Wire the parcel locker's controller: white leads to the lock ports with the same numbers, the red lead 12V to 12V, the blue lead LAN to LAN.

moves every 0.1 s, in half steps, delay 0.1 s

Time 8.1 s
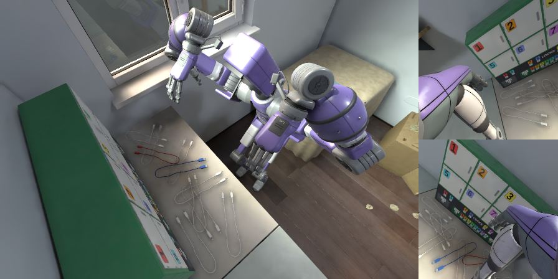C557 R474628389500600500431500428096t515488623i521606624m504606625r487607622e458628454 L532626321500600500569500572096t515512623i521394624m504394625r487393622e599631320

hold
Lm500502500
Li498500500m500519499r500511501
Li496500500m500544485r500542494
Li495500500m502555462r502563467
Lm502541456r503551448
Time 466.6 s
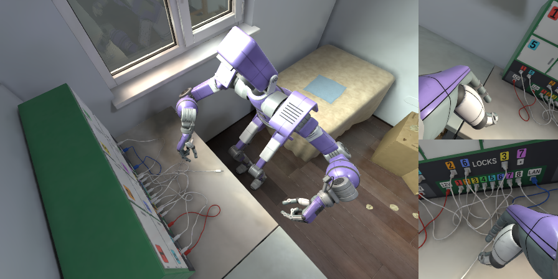C557 R465726370548576456415528456012t515528624i515566626m507544575r490540566e456718469 L564710302421554528533500594012t515473624i515434626m507457574r490460566e641723369

R520506490488464504500
R520506490488464504500
R520506490487464502500e501498511
R520506490487462500500
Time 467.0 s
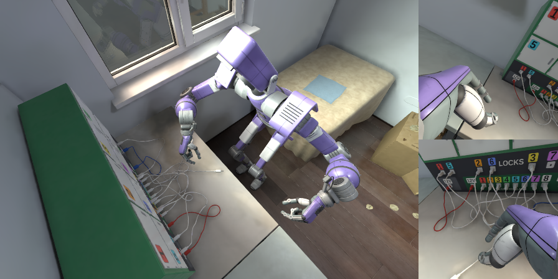C557 R470727368557574463429521433012t515528624i515566626m507544575r490540566e456718471 L564710302421554528533500594012t515473624i515434626m507457574r490460566e641723369

R518506491487464500500
R517508489488464499500
R517508489488464499500
R518506486488464499500
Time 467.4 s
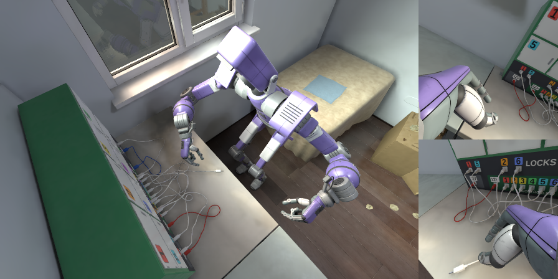C557 R474729366566570473450515415012t515528624i515566626m507544575r490540566e457719470 L564710302421554528533500594012t515473624i515434626m507457574r490460566e641723369

R518508486488464499500
R518510486487464497500
R519512488487464497500
R520514487487464496500
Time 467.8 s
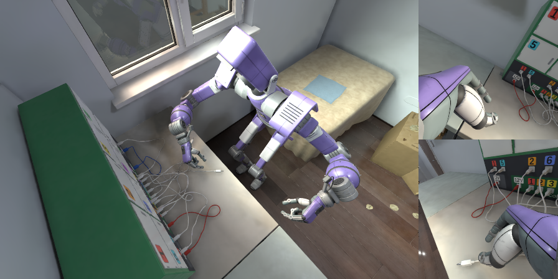C557 R478730364572568484471508405012t515528624i515566626m507544575r490540566e457720466 L564710302421554528533500594012t515473624i515434626m507457574r490460566e641723369

R521516485488464495500
R520520486491468496500
R515524490494472496500
R511528495496482497500
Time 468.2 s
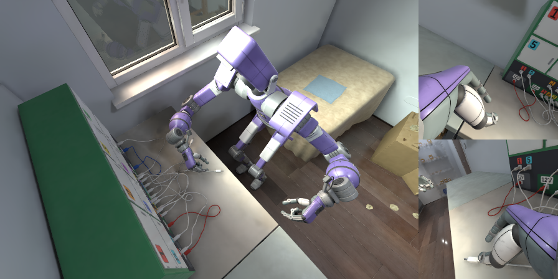C557 R482734361576565497495501400012t515528624i515566626m507544575r490540566e459723458 L564710302421554528533500594012t515473624i515434626m507457574r490460566e641723369

R505526497
R502518499
hold
hold
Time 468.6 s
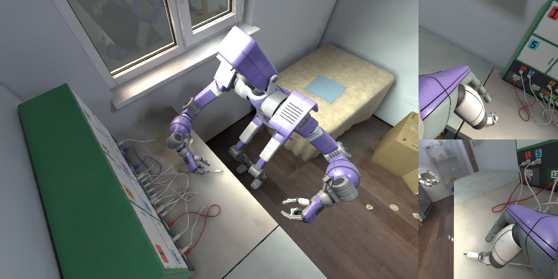C557 R483738361577564501501500400012t515528624i515566626m507544575r490540566e461725455 L564710302421554528533500594012t515473624i515434626m507457574r490460566e641723369

R500500500
R502500499
R509504500
R521508501
R534512501498502501500
R543518501498504501500
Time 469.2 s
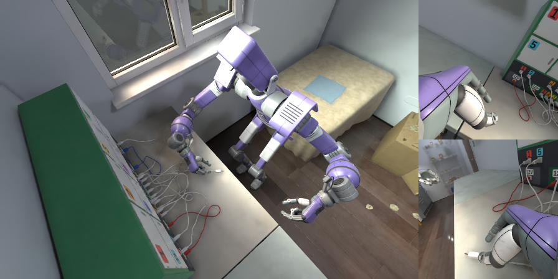C557 R486739361577564501501500400012t515528624i515566626m507544575r490540566e462726456 L564710302421554528533500594012t515473624i515434626m507457574r490460566e641723369

R538524501
R530524501500502500500
R518522500
R509522500
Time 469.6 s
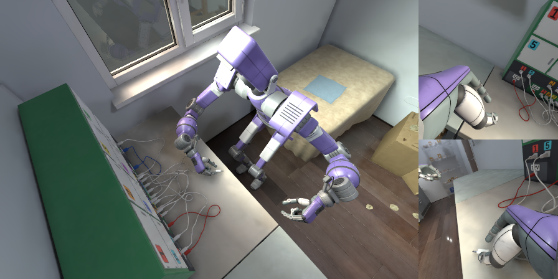C557 R494744361576564499499499400012t515528624i515566626m507544575r490540566e465729458 L564710302421554528533500594012t515473624i515434626m507457574r490460566e641723369

R504520500
R502514499
R500508500
hold
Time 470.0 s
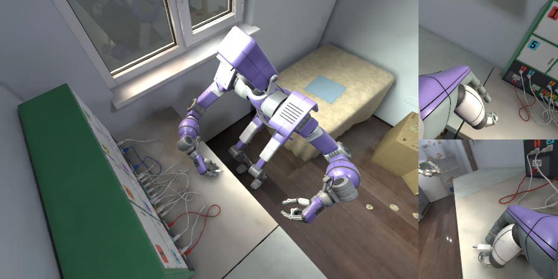C557 R494747361577564499499499400012t515528624i515566626m507544575r490540566e466730458 L564710302421554528533500594012t515473624i515434626m507457574r490460566e641723369

hold
Rt499503500i500496500
Rt499505500i500494500
Ri500494500
Rt499505500i501493500
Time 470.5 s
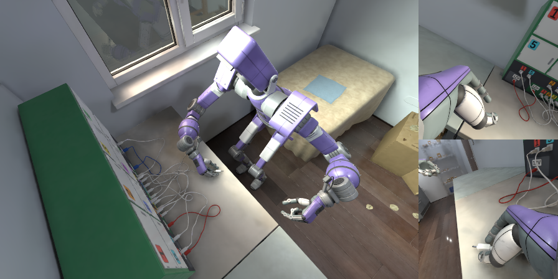C557 R494747361577564499499499400007t516531625i515562626m507544575r490540566e466730458 L564710302421554528533500594012t515473624i515434626m507457574r490460566e641723369

Rt499505500i501493500
Rt499505500i501493500
Rt499503499i501495498
Rt500509497i502490496m500500498r500500498
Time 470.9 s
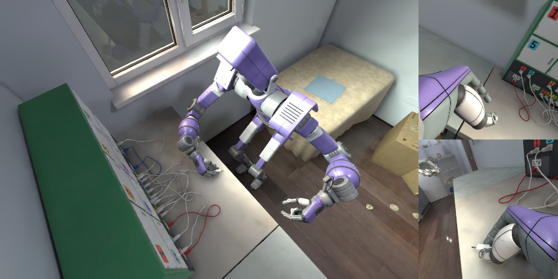C557 R494747361577564499499499400002t516533625i516558627m507544575r490540566e466730458 L564710302421554528533500594012t515473624i515434626m507457574r490460566e641723369

Rt500514495i502486494m500500497r500500497
Rt500511496i502490496m500500497r500500497
Rt500507498i501494498m500500497r500500497
Rm500500497r500500497
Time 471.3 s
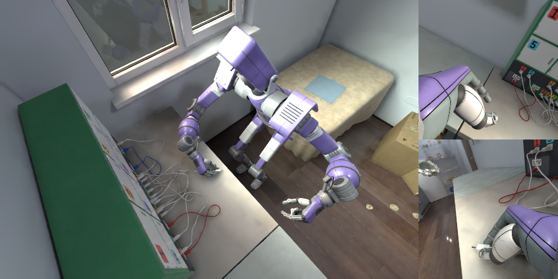C557 R494748361577564499499500400001t516534625i516556626m507544572r490540563e466730458 L564710302421554528533500594012t515473624i515434626m507457574r490460566e641723369

Rm500500497r500500497
Rm500500497r500501497
hold
R500498500m500500497
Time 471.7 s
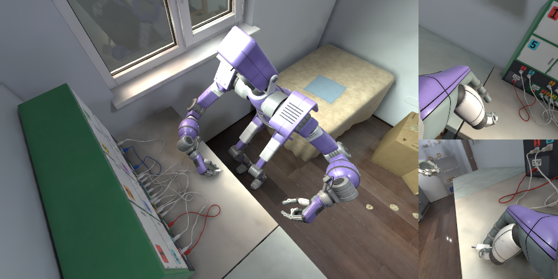C557 R494748361577564499499500400002t516534624i516557626m507544568r490541559e466730458 L564710302421554528533500594012t515473624i515434626m507457574r490460566e641723369

R500486500
R498472501500502500500
R493464504502512499500
R488462506504522500500
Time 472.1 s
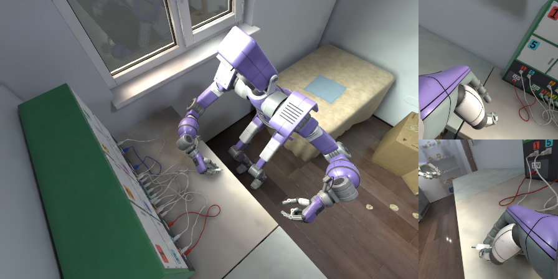C557 R494744361577564498497500400002t516534624i516557626m507544566r490541558e465730459 L564710302421554528533500594012t515473624i515434626m507457574r490460566e641723369

R480462510506530499500
R476464510508534498500
R474468511508536498500
R476472510507536496500i501492498r500501499
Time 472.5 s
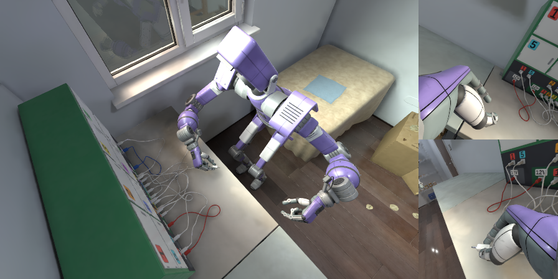C557 R489735363574564482472506404002t516534624i516557626m507544566r490541558e463727466 L564710302421554528533500594012t515473624i515434626m507457574r490460566e641723369

R475476513507536496500i501493498e492486533
R477478512507536496500
R476480510507538496500
R476482510506538495500
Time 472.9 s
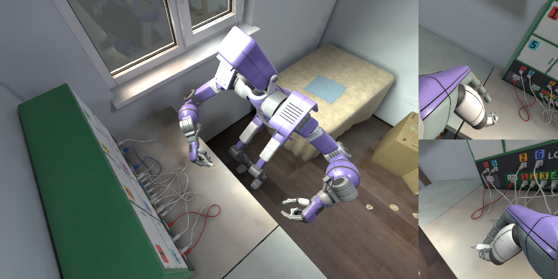C557 R484730364569564465447511416002t516534624i516557626m507544565r490542558e462724473 L564710302421554528533500594012t515473624i515434626m507457574r490460566e641723369

R477484512506536495500
R476484510506536495500
R476486510507538492500
R476486510505538493500
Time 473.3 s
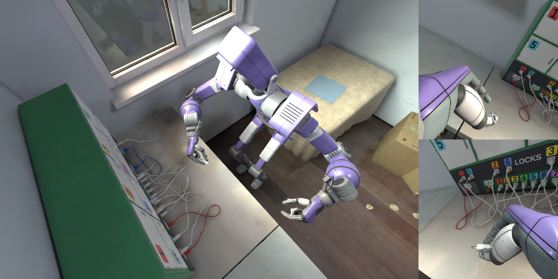C557 R478727366560563451427518434002t516534624i516557626m507544565r490542558e463725475 L564710302421554528533500594012t515473624i515434626m507457574r490460566e641723369

R476486510505536493500
R475486508505536493500
R474490506505536493500
R472490507504538494500
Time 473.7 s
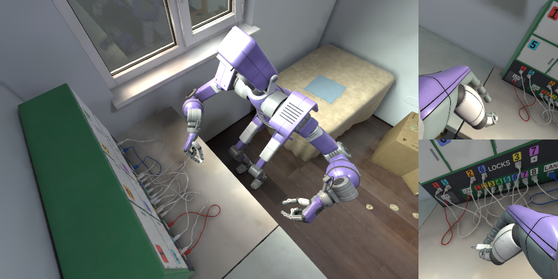C557 R473724367550562440415523453002t516534624i516557626m507544565r490542558e463726475 L564710302421554528533500594012t515473624i515434626m507457574r490460566e641723369

R470490511503538492500
R470488511503536492500
R466490508503536492500
R462488508503538492500e496500479
